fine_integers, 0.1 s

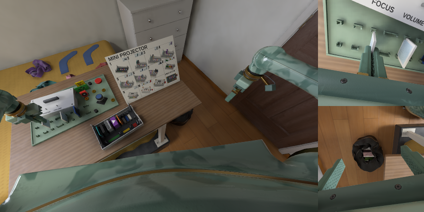R 400 -441 980, 0 0 -100, -56 83 0, 110. L 422 584 877, 0 1 -100, 40 -92 -1, 3. Base. Head -8 60. Camera 101 -9 1465, 49 -7 -87, -13 -99 0
40036,-44121,98012,9165,-30010,-20,11000,42169,58400,87748,-30689,-6440,10,269,0,0,0,-1330,10520

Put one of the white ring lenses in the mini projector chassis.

39996,-44144,98021,9166,-30015,-19,11000,42022,56313,92106,-30713,-6443,40,37,6,-12,-5,-1330,10520
